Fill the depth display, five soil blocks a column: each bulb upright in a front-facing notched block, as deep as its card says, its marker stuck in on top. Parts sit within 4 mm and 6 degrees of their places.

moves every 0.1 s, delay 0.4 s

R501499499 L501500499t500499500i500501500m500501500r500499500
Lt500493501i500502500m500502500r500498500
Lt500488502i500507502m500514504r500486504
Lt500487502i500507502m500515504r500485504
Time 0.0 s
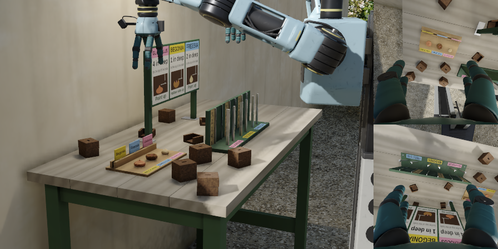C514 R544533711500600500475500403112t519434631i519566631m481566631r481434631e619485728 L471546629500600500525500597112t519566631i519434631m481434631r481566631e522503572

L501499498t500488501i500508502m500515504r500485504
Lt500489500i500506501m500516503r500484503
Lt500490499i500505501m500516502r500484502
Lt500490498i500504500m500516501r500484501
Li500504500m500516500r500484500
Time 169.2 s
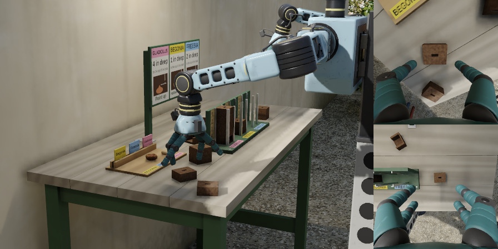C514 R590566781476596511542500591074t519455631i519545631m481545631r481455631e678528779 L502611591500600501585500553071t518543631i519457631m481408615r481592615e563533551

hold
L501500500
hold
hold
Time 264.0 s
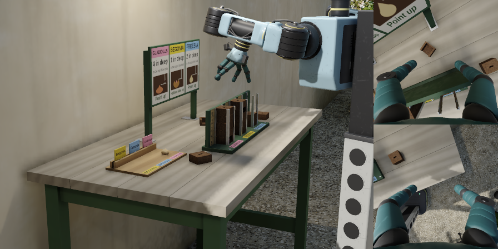C514 R644566799483597518573500568069t519457631i519543631m481592615r481408615e724527763 L541579762472595512580516557071t519543631i519457631m481408615r481592615e527519685

L481541488496516492500
L488528491498511495500
L494518495
L498515497
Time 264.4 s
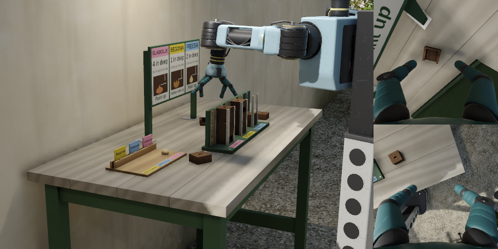C514 R644566799483597519573500568069t519457631i519543631m481592615r481408615e724527763 L525600760494600502598506517071t519543631i519457631m481408615r481592615e524533683

L500512498500501500500
L500509499
L500505499
L500502499
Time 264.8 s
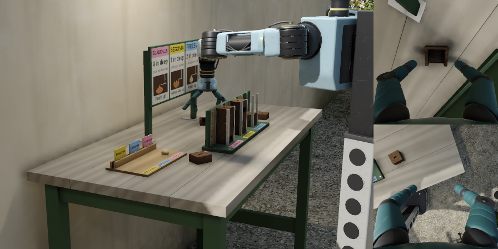C514 R644566799483597518573500568069t519457631i519543631m481592615r481408615e724527763 L521610758500600500600500504071t519543631i519457631m481408615r481592615e524538683

hold
hold
L501504499
L502509499500499500500
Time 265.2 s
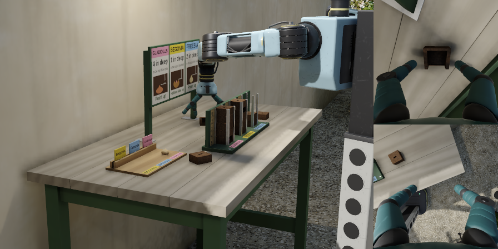C514 R644566799483597518573500568069t519457631i519543631m481592615r481408615e724527763 L521613758500600500600500504071t519543631i519457631m481408615r481592615e525539683

L502512499
L501512499
L500510499
L500509499
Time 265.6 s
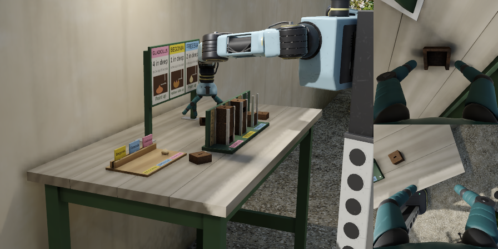C514 R644566799483597518573500568069t519457631i519543631m481592615r481408615e724527763 L521615758500600500600500504071t519543631i519457631m481408615r481592615e525540684

L500506499501500501500
L500504498
hold
L500501498
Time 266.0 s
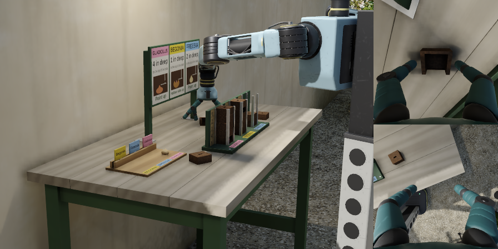C514 R644566799483597518573500568069t519457631i519543631m481592615r481408615e724527763 L521618758500600499600500505071t519543631i519457631m481408615r481592615e526542684

hold
hold
hold
Lt500491500i500508500m500505504r500495504
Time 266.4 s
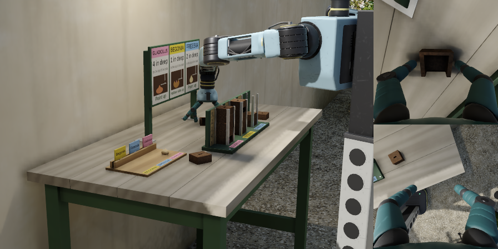C514 R644566799483597518573500568069t519457631i519543631m481592615r481408615e724527763 L521620758499600500600501505071t519543631i519457631m481408615r481592615e526543684

Lt500490500i500511500m500512509r500487510
Lm500513510
Lm500513509r500487509
Lt500497500i500504500m500513508r500486508
Lt500496500i500506500m500509505
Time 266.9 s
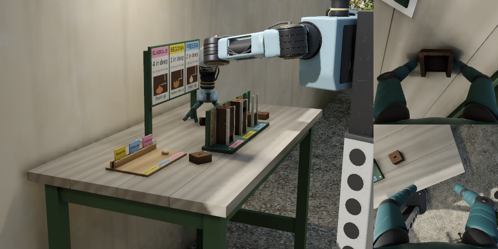C514 R644566799483597518573500568069t519457631i519543631m481592615r481408615e724527763 L521620758499600500600501505063t519539631i519460631m481410617r481590617e526543684

Lt500494499i500508499m500507503r500492504
Lt500493499i500510498r500494502
Lt500493498i500511498m500504501r500495501
Lt500492498i500512498m500505501r500496501
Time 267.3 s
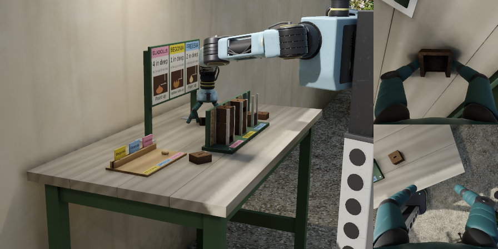C514 R644566799483597518573500568069t519457631i519543631m481592615r481408615e724527763 L521620758499600500600501505053t519534631i519465631m481425628r481574628e526543684

hold
hold
L500492499
L500485496500499500500
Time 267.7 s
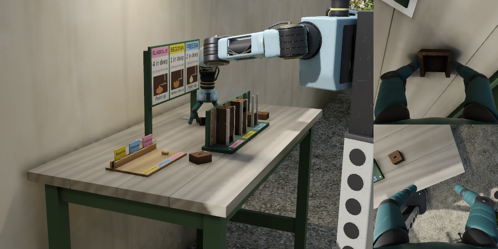C514 R644566799483597518573500568069t519457631i519543631m481592615r481408615e724527763 L521620758499600500600501505052t519533631i519465631m481431630r481566631e526543684

L497476485500494500500
L493472469500488500500
L488473448500480499500
L484476431500474499500e471480435
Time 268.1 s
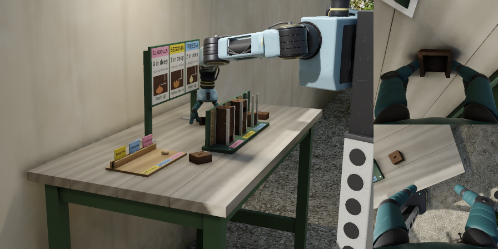C514 R644566799483597518573500568069t519457631i519543631m481592615r481408615e724527763 L521619758499600500600501505051t519533630i519465631m481435631r481565631e526543684

L481480421500470499500
L481481417499468499500
L481481417499467499500
L482482417498467499500
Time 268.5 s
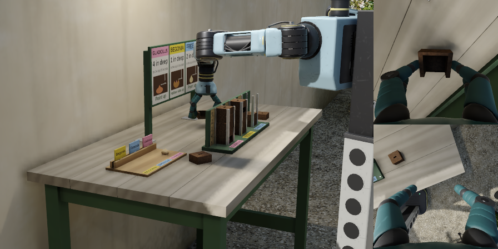C514 R644566799483597518573500568069t519457631i519543631m481592615r481408615e724527763 L518609743499600501597501525051t519533630i519465631m481435631r481565631e516535668

L482482417498467499500
L482482417498467499500
L481481417499467499500
L481482417499468499500
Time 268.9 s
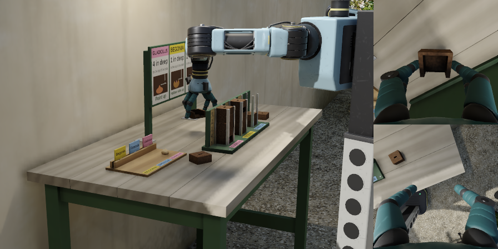C514 R644566799483597518573500568069t519457631i519543631m481592615r481408615e724527763 L511602715499600501581500559051t519533630i519465631m481435631r481565631e512531640

L481481417498468499500
L482482417498467499500
L482481417498467499500
L482482417498467500500e547512457
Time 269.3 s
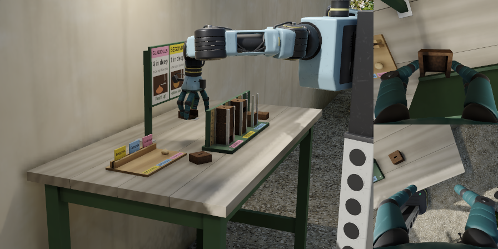C514 R644566799483597518573500568069t519457631i519543631m481592615r481408615e724527763 L505597691499600501556500583051t519533630i519465631m481435631r481565631e517531619

L482481417499467500500
L482482417499467500500
L482482417499468499500
L482482417498468499500
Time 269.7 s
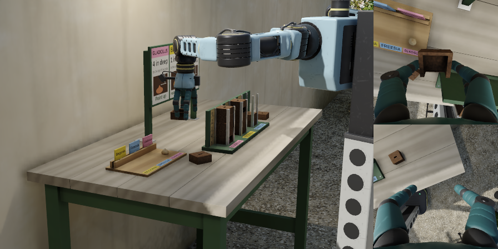C514 R644566799483597518573500568069t519457631i519543631m481592615r481408615e724527764 L498590662500600501520499598051t519533630i519465631m481435631r481565631e532533596

L482482417498467499500e523503489
L481482417498467500500e519495491
L478486418498466500500e510492495
L474495422498465500500e501490499
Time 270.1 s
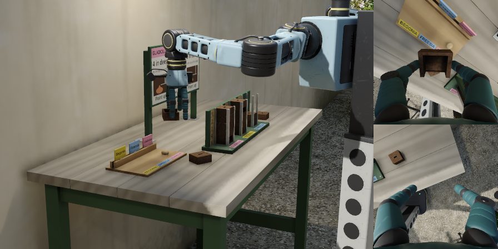C514 R644566799483597518573500568069t519457631i519543631m481592615r481408615e724527764 L491583630500600501477499597051t519533630i519465631m481435631r481565631e550537583

L466517441498466500500e486495506
L459541463498469500500e474499513
L456559489498475501500e465503519
L457566506498480501500
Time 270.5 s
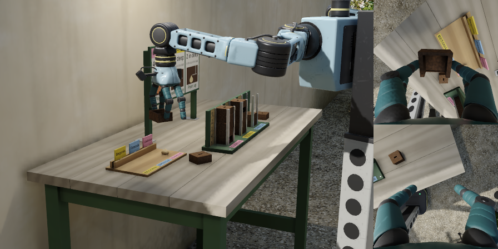C514 R644566799483597519573500568069t519457631i519543631m481592615r481408615e724527764 L483579602501600501440500580051t519533630i519465631m481435631r481565631e554536581

L463563515498485502500
L469554515499488502500
L478539511499491502500
L485526507499494502500
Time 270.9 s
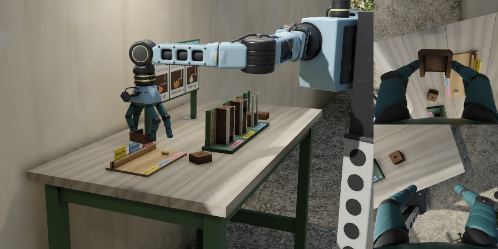C514 R644566799483597519573500568069t519457631i519543631m481592615r481408615e724528764 L470593594503600501419502559051t519533630i519465631m481435631r481565631e547535585

L492518503
L497515501
L500511500
L501508500
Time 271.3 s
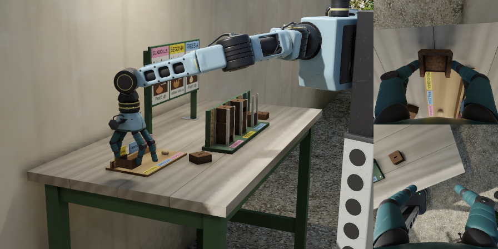C514 R644566799483597519573500568069t519457631i519543631m481592615r481408615e724527764 L460611599503600500412502547051t519533630i519465631m481435631r481565631e533535595

L501504499
L501502499
hold
L501500500
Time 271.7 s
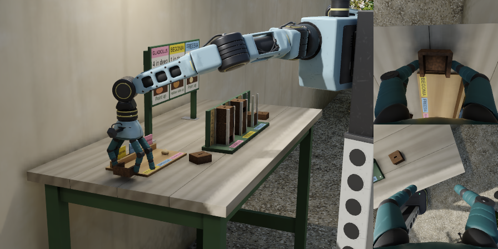C514 R644566799483597519573500568069t519457631i519543631m481592615r481408615e724527764 L458616600502600499411502545051t519533630i519465631m481435631r481565631e530535599

hold
hold
hold
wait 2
L502498501
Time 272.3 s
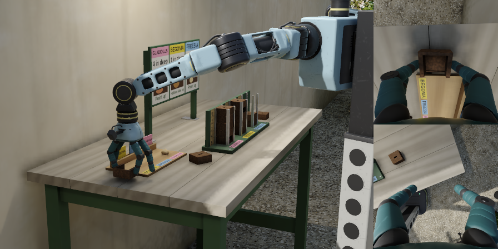C514 R644566799483597519573500568069t519457631i519543631m481592615r481408615e724527764 L458617600501600499411501545051t519533630i519465631m481435631r481565631e529535599

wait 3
Lt500500501i500503500m500503500r500499499
Lt500500502i500505500m500507502r500497500
Li500507499
Lt500497501i500508499m500507501
Lt500495500i500509499
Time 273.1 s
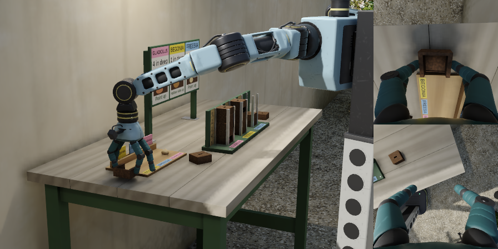C514 R644566799483597519573500568069t519457631i519543631m481592615r481408615e724527764 L459617600501600499411501545052t519533631i519465631m481435631r481565631e530535599

Lt500492498i500509499m500505500r500499500
Lt500490497i500510499m500505500
hold
hold
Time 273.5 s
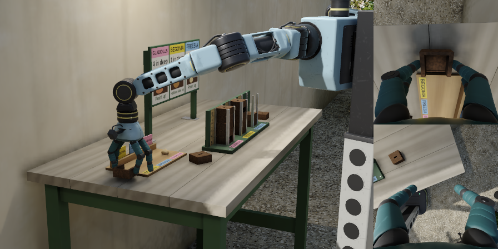C514 R644566799483597519573500568069t519457631i519543631m481592615r481408615e724527764 L459617600501600499411501545053t519535632i519467631m481442632r481563631e530535599

hold
L504501504
L506502507499499501500
L506505509
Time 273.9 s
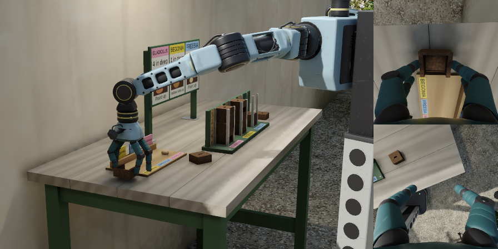C514 R644566799483597519573500568069t519457631i519543631m481592615r481408615e724527764 L459617600501600499411501545051t519533631i519465632m481448632r481562631e530535599

L505507507
L504507506
L503506505
hold
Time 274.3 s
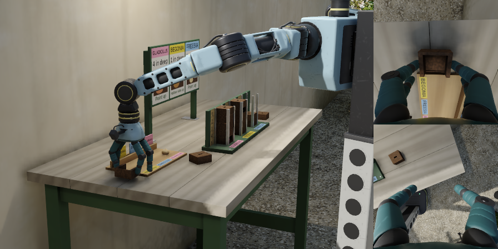C514 R644566799483597519573500568069t519457631i519543631m481592615r481408615e724527764 L460618602500600499410501545051t519533631i519465632m481448632r481562631e531535598

hold
Lt500500501i500504499m500505500
Li500505499
Lt500500501i500507498m500505499
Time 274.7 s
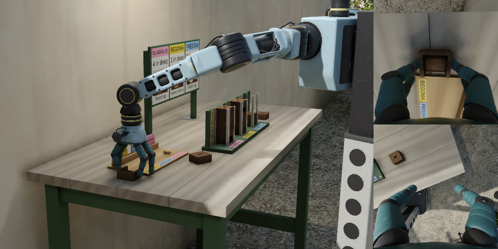C514 R644566799483597519573500568069t519457631i519543631m481592615r481408615e724527764 L460620604500600498410501544051t519533631i519465632m481448632r481562631e530535598

Li500506499
Li500501500m500499500
L501499500t500500499i500497501m500496501r500501500
L501498500
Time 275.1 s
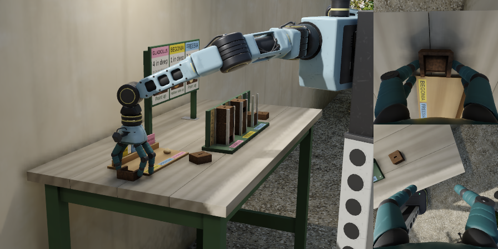C514 R644566799483597519573500568069t519457631i519543631m481592615r481408615e724527764 L461620604500600498410501544053t519535632i519466631m481452632r481562631e530535598

L501496500m500498500
L501491500m500503500
L501486500m500506500
L501482500m500508500
L501483500m500509500
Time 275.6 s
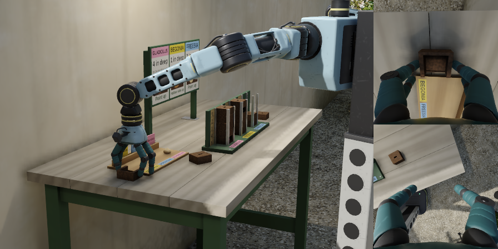C514 R644566799483597519573500568069t519457631i519543631m481592615r481408615e724527764 L461620604500600499410501544056t519535631i519464632m481449632r481562631e531535598

L501488500r500501500
Lt500504501i500496500r500499500
Lt500508500i500494499m500500499r500496500
Lt500507500m500498499r500492500
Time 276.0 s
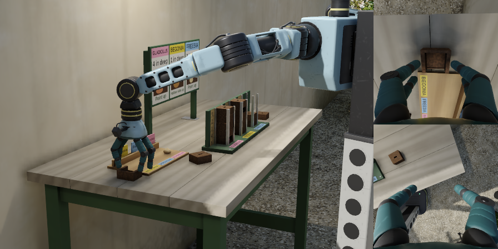C514 R644566799483597519573500568069t519457631i519543631m481592615r481408615e724527764 L461616604500600498410501545056t519535631i519464632m481455632r481563631e532535596

Lr500490500
L502499500t500494500i500506500m500505499r500495500
L506498504t500488500i500512500m500511500r500488500
L511496510t500488500i500512500m500512500r500488500
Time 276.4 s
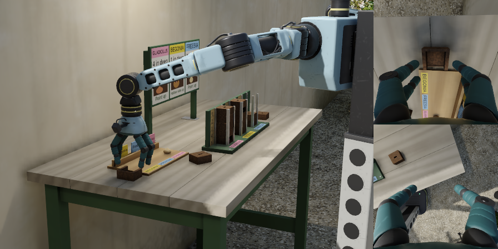C514 R644566799483597519573500568069t519457631i519543631m481592615r481408615e724527764 L460614604500600498411501545067t519542631i519459631m481459632r481559631e533535596

L520494521t500493500i500510500m500510500r500488500e515503487
L529493532501501500500t500495500i500505500m500505500r500488500e519504484
L535492548i500503500m500504500r500488500e517503486
L536492561i500502500r500488500e509501493
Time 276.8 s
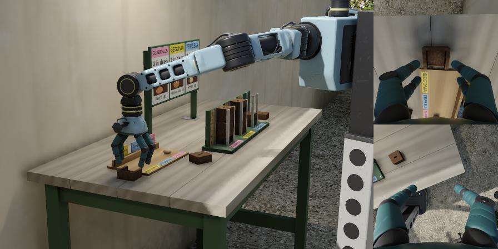C514 R644566799483597519573500568069t519457631i519543631m481592615r481408615e724527764 L462613605500600498411501545050t519533631i519467631m481466631r481548631e534535595

L532494571r500497500e499500501
L527495575t500495499i500507499m500507499r500496500
L522497570502501499500t500499500i500501500m500501500r500495500
L518498560i500499500m500499500
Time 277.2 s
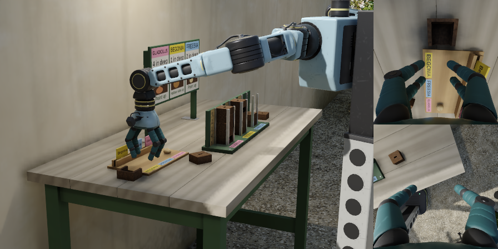C514 R644566799483597519573500568069t519457631i519543631m481592615r481408615e724527764 L471611617500600499411500545040t519528631i519472631m481472631r481536631e539536590

L513498544r500496500
L509499530t500501500
L505502515
L502504506
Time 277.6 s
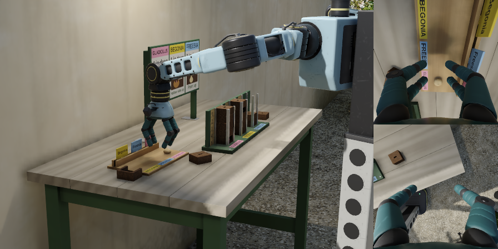C514 R644566799483597518573500568069t519457631i519543631m481592615r481408615e724527764 L481610643500600499411500546035t519526631i519475631m481475631r481529631e535535594

L501505501
hold
L501502500
hold
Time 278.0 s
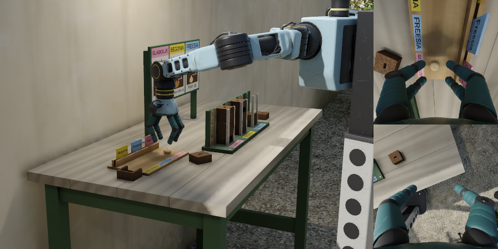C514 R644566799483597519573500568069t519457631i519543631m481592615r481408615e724527764 L483610651500600500411500546038t519527631i519473631m481473631r481528631e532534597

hold
L501500499
hold
hold
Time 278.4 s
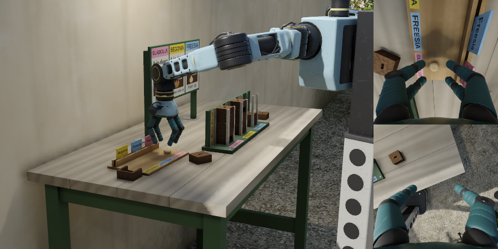C514 R644566799483597519573500568069t519457631i519543631m481592615r481408615e724527764 L483611651500600500411500546038t519527631i519473631m481473631r481528631e531534597

hold
L503504501t500494500i500506500m500506500r500494500
L504508503t500488500i500512500m500512500r500488500
L505512503m500512500r500488500
L503513502500500501500t500496499i500506499m500506499r500493499
L502513500t500489496i500517494m500517493r500482493
L501511500t500496499i500505499m500505498r500494498
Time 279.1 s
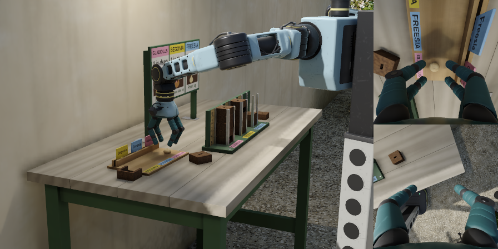C514 R644566799483597518573500568069t519457631i519543631m481592615r481408615e724527764 L483612652500600500411500546033t519524631i519475631m481475631r481525631e531534597

L501508499t500491497i500512495m500513495r500488495
L501506500t500504502i500495503m500494503r500506503
L501504499i500494503
L501503500
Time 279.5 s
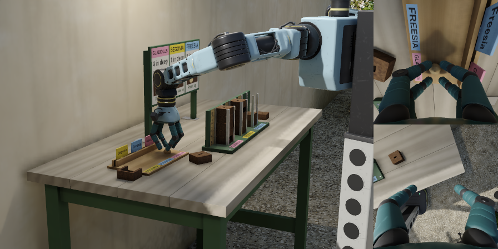C514 R644566799483597518573500568069t519457631i519543631m481592615r481408615e724527764 L484617652500600500411500546007t519512629i519489629m481490629r481510629e530534598

hold
hold
hold
L498500494
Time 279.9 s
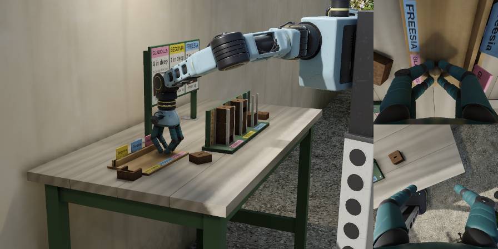C514 R644566799483597519573500568069t519457631i519543631m481592615r481408615e724527764 L484620652500600500411500546011t519514631i519487631m481487630r481513630e530535599

L496500489
L494500484
L493499481
L491499479
L491499478
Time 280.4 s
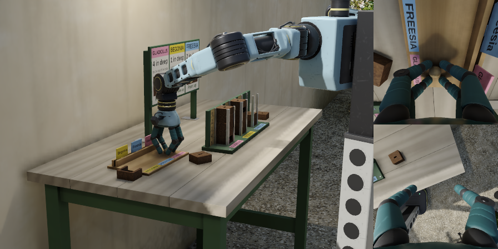C514 R644566799483597518573500568069t519457631i519543631m481592615r481408615e724527764 L484620652500600500411500546013t519514631i519486631m481486631r481514631e530535599

L491500478
L492500478500499500500
L491500478
L491499478
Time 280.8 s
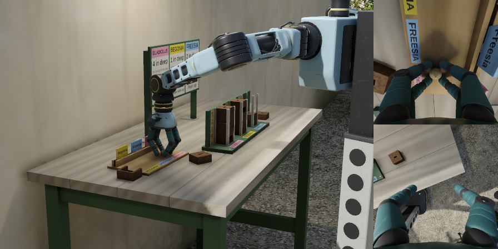C514 R644566799483597519573500568069t519457631i519543631m481592615r481408615e724527764 L480620645500600500411500546013t519514631i519486631m481486631r481514631e532534596

L491499478
L492500479
L491500479e504504498
L491500479
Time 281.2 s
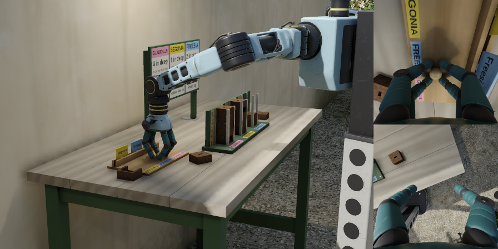C514 R644566799483597518573500568069t519457631i519543631m481592615r481408615e724527764 L478620639500600500411500546013t519514631i519486631m481486631r481514631e533534595

L491499479
L492499478499500500500
L492499479498499501500
L492499480495499502500
